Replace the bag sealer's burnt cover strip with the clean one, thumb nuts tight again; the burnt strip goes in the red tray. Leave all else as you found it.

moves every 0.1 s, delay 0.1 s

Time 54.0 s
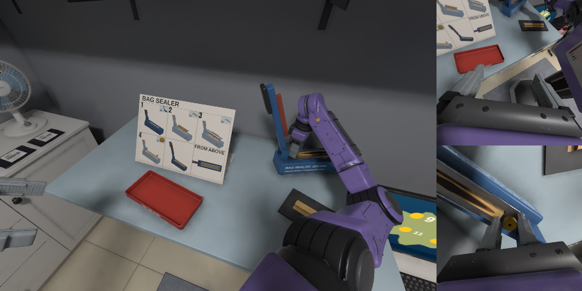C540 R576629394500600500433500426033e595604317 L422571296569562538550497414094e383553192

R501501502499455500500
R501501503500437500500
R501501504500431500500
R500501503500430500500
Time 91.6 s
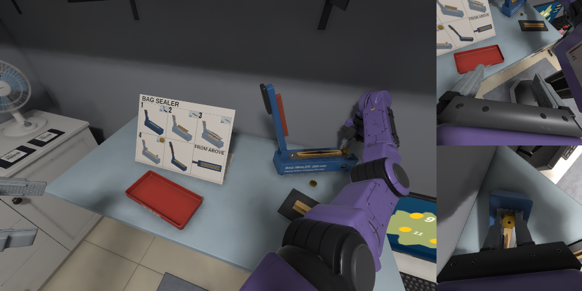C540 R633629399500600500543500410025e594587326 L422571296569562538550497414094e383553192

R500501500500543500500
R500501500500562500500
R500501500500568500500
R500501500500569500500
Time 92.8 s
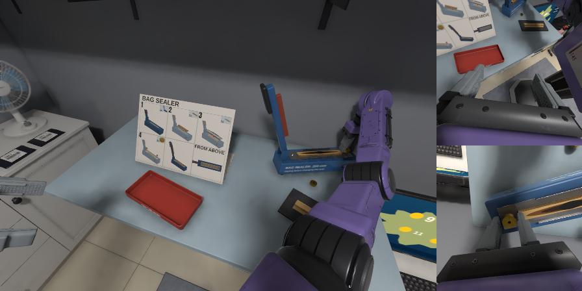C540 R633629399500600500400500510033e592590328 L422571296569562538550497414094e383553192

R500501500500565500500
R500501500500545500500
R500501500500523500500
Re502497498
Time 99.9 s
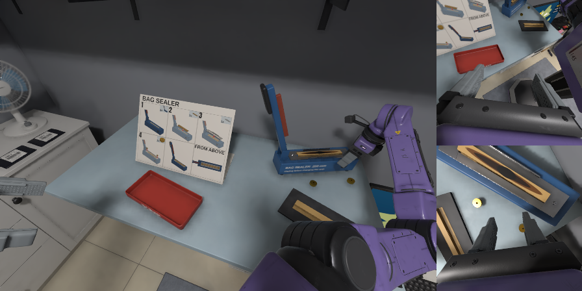C540 R616624381479596517565501576050e605602296 L422571296569562538550497414094e383553193

R466505535509452521500
R471507531506458519509
R476507525504464517500
R482506518502473513500
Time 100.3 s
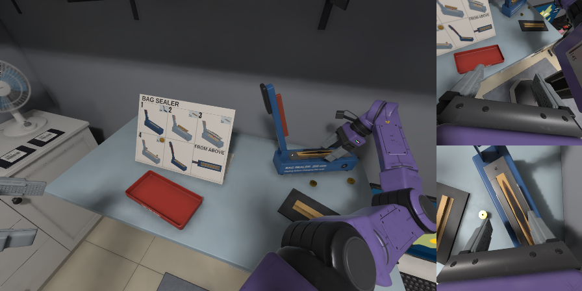C540 R605625392450586506515501599070e603595310 L422571296569562538551497414094e383553192

R488504512501481509500
R493502508501489505500
hold
hold
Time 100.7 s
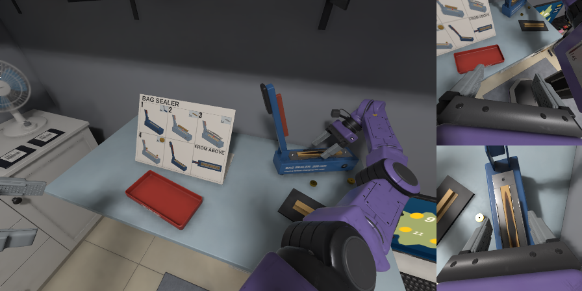C540 R600626397441580495492500600070e597586323 L422571296569562538551497414094e383553192

R501501500500500500500
hold
R500501500
hold
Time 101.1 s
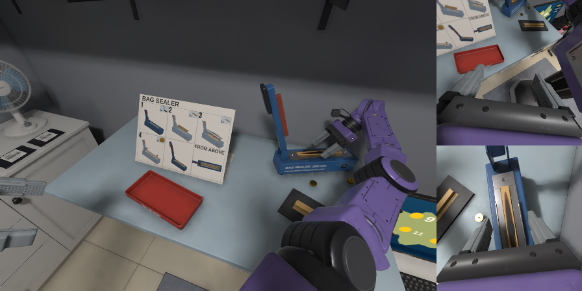C540 R600626397441580495492500600070e596585324 L422571296569562538550497414094e383553192

R499502500
R500504500
R500506499
R500507499500499500500
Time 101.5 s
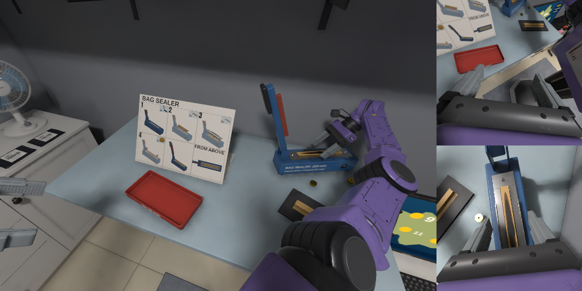C540 R600626397441580495492500600070e596586324 L422571296569562538550497414094e383553192

R500507499
R500507500
R500507500
R500507501
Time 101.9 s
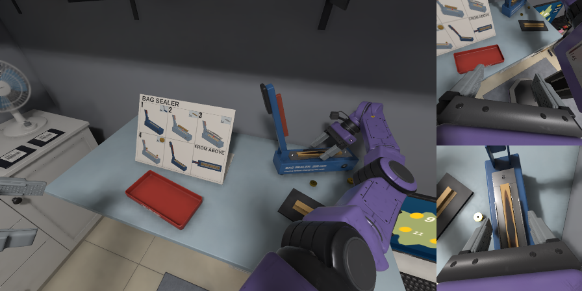C540 R600628397441580494491500600070e596586324 L422571296569562538550497414094e383553192

R500506500
hold
hold
hold
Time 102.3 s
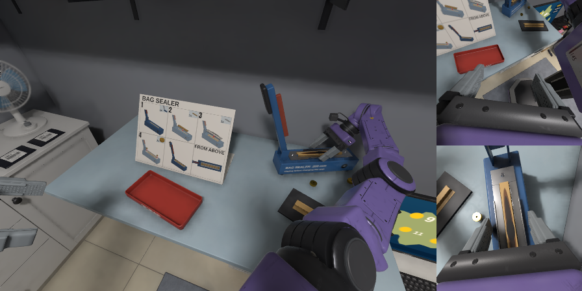C540 R600630397441580494491500600070e596587324 L422571296569562538550497414094e383553192

R500501500500500500471
hold
hold
hold
hold
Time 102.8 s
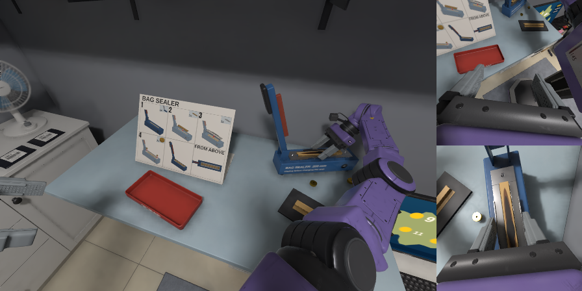C540 R600630397441580494491500600052e596587324 L422571296569562538550497414094e383553192

hold
R499491500
R499480500
R500470499501500500500
R502469495
R505479486502502500500
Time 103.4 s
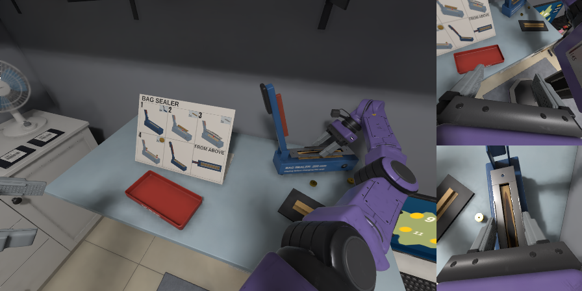C540 R600625396441580495491500600052e596585324 L422571296569562538550497414094e383553192

R508492476503503500500
R506504463504502501500
R498510455505500501500
R480512451504496501500
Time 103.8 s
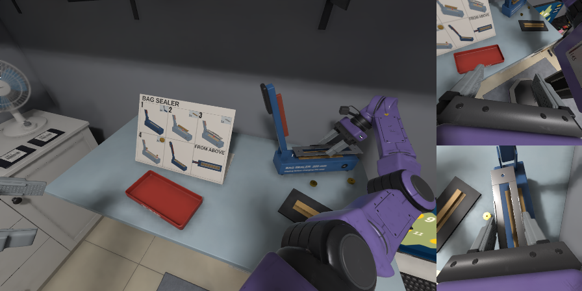C540 R603620390441581499494497600052e602589314 L422571296569562538550497414094e383553192

R462511453502492501500
R444510458499487501500
R434510464498485501500
R428511469497484500500
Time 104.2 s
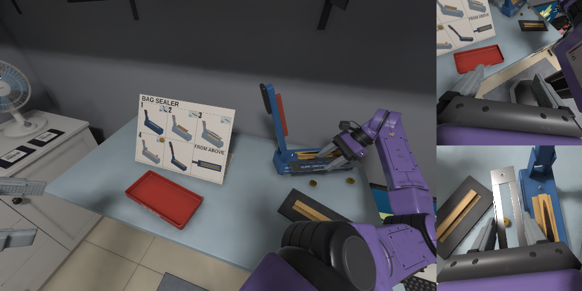C540 R593624374441581498487493599052e605602297 L422571296569562538550497414094e383553193

R427512473497485499500
R427514475497486498500
R427517476498487498500
R428520477499487498500
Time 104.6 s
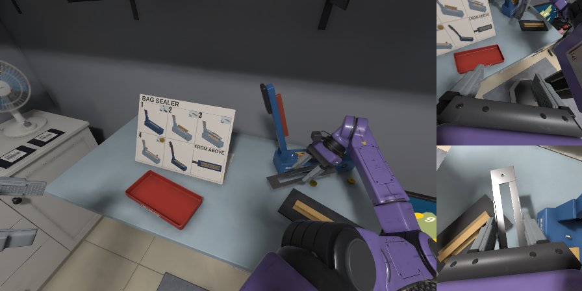C540 R569628364444582485470496595052e602610292 L422571296569562538550497414094e383553192

R428522478499488499500
R430522480498488501500
R432520481498488502500
R440517484498489503500
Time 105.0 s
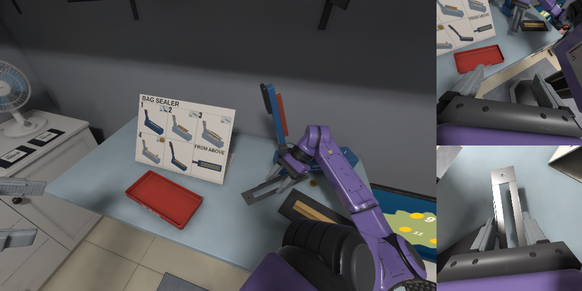C540 R544635356449583476456499590052e597618294 L422571296569562538550497414094e383553192

R450516487498490503500
R466521491
R480526495499496502500
R491526498
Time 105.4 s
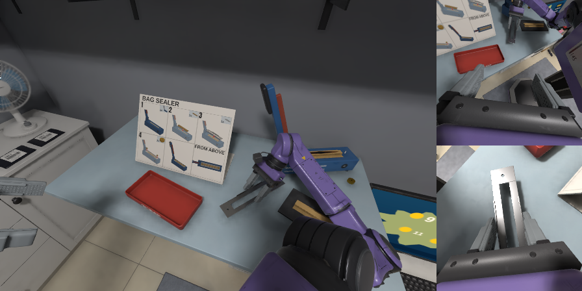C540 R527641351450581468446500584052e592623298 L422571296569562538550497414094e383553192

R497520499
R499512500
hold
hold
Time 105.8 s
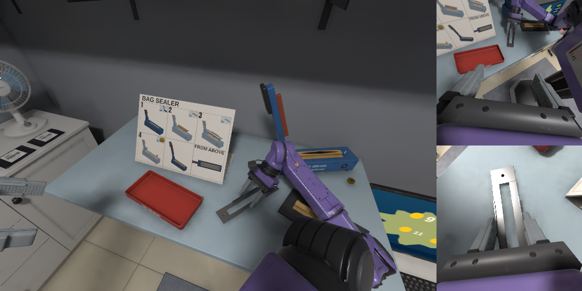C540 R524648351450580467445500583052e590626296 L422571296569562538550497414094e383553192

hold
hold
R500502500500500500518
hold
hold
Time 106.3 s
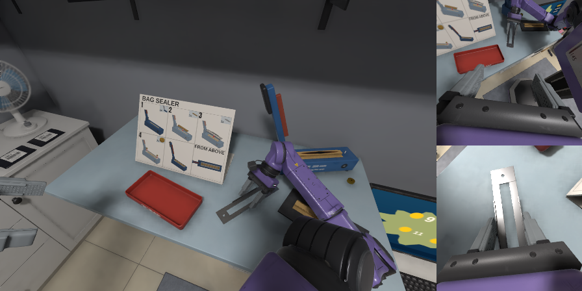C540 R524648351450580467445500583052e590626297 L422571296569562538550497414094e383553192

hold
R499496500
R500486500
R504474502
R511466504500502500500
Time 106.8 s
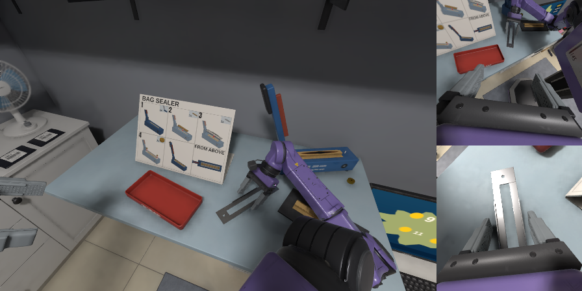C540 R524647351450580467445500583070e590625297 L422571296569562538550497414094e383553192

R523463509501504499500
R538463515501507499500
R551464520501509498500
R559464523500510498500
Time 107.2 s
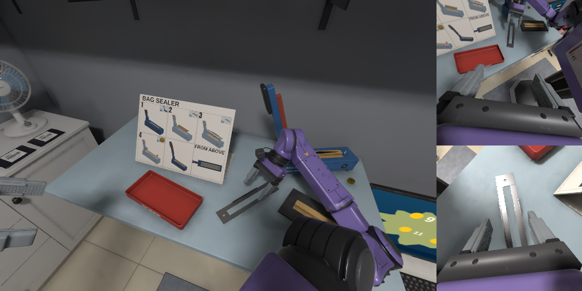C540 R531634353449581470448499586070e594620299 L422571296569562538550497414094e383553192

R562466526500510497500
R564470529501511497500
R565477533501512497492
R566485537501512497500
